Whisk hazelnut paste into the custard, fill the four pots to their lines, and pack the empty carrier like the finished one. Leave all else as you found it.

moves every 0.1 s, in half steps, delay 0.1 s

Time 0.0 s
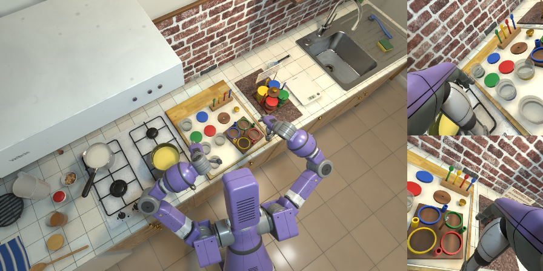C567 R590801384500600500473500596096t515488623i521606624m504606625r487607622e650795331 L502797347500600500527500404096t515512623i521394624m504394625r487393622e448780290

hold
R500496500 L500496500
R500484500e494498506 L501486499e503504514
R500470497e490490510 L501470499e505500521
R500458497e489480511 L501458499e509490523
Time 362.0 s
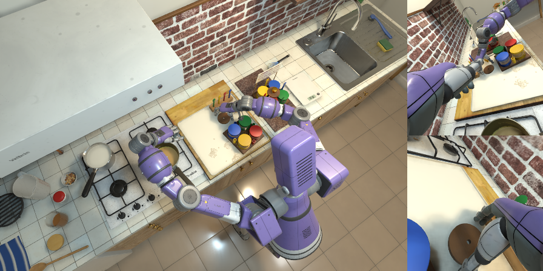C567 R541841426499600500407499536092t515493625i524600625m506600625r490540566e636795397 L467778359508600505435509424000t565405580i523420605m505416611r487421606e490750287

R500510497
R500510500
R500510500
R500508500
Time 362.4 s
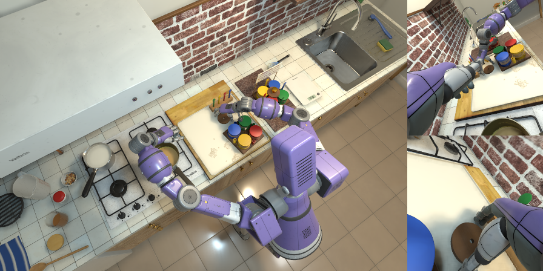C567 R541843425499600500407499536092t515493625i524600625m506600625r490540566e636796397 L467778359508600505435509424000t565405580i523420605m505416611r487421606e490750287

hold
R501504501
R501506501
R500500500
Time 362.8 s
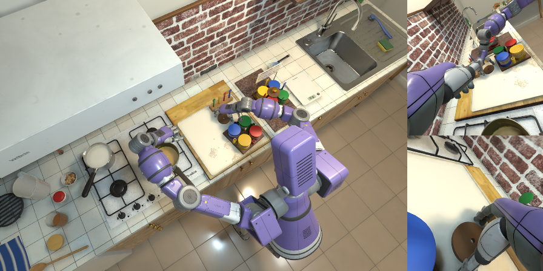C567 R541843425499600500407499536092t515493625i524600625m506600625r490540566e636796397 L467778359508600505435509424000t565405580i523420605m505416611r487421606e490750287

hold
hold
hold
hold
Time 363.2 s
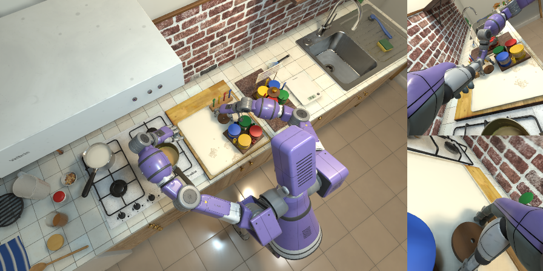C567 R541843425499600500407499536092t515493625i524600625m506600625r490540566e636796397 L467779359508600505435509424000t565405580i523420605m505416611r487421606e490750287

hold
R500502500i500498500m500498500
Rt500506500i500492500m500493500
Rt500510500i500488500m500488500
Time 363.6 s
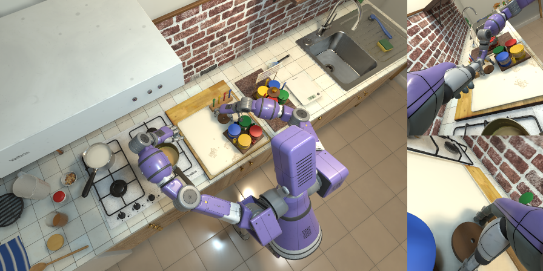C567 R541843425499600500407499536091t515493625i523599625m506600625r490540566e636796397 L467778359508600505435509424000t565405580i523420605m505416611r487421606e490750287

Rt500510500i500488500m500488500
Rt500509499i500489500m500488500
Rt500501500i500499500m500500501
Rt501506501i500498500m500499500r500501499
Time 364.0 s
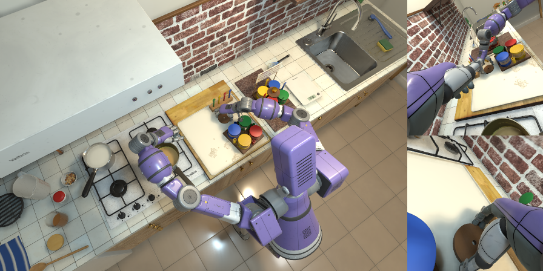C567 R541843425499600500407499536071t515502624i524587625m506589625r490540566e636796397 L467778359508600505435509424000t565405580i523420605m505416611r487421606e490750287

Rt501513501i499496500m500497500r500500497
Rt501515501i499494501m500496500
Rt501517500i499491500m500493499r500500497
R499504501m500492499r500500497
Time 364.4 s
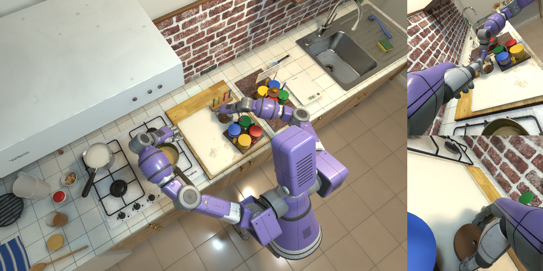C567 R541843425499600500407499536070t515504625i524587626m506589625r490540563e636796397 L467778359508600505435509424000t565405580i523420605m505416611r487421606e490750287

hold
Rr500500497
Rm500494500r500501497
R500490500
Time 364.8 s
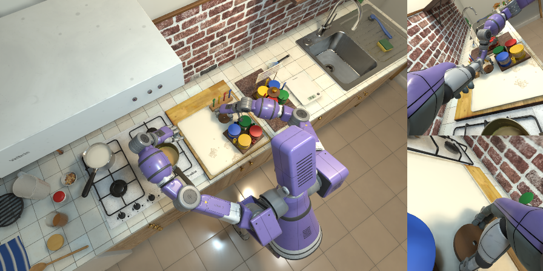C567 R541843425500600500407500536069t515503625i524586625m506588625r490540560e635796397 L467778359508600505435509424000t565405580i523420605m505416611r487421606e490750287

R500468500
R500438500r500501498
R503416497
R513406487
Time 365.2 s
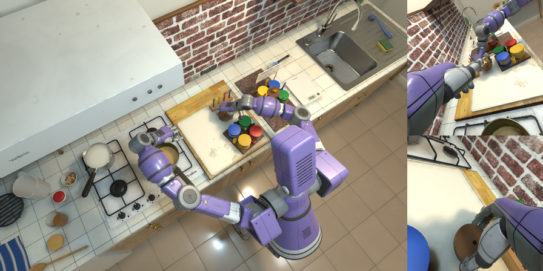C567 R541835425499600500407499536069t515504625i524586625m506589625r490542557e636794397 L467778359508600505435509424000t565405580i523420605m505416611r487421606e490750287

R528412471t500515500m500493499r500501499
R546432456e550464506
R560452441
R571468433
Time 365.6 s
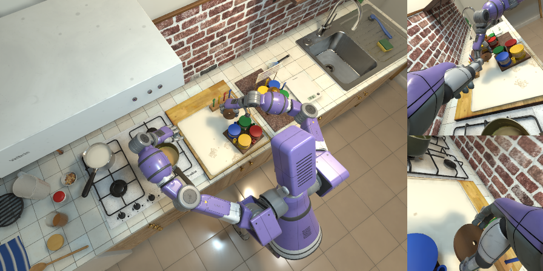C567 R548818418499600501407499536069t515504625i524586625m506588625r490543556e642786399 L467778359508600505435509424000t565405580i523420605m505416611r487421606e490750287

R571480430499498499500
R571486430
R570488431
R559502443
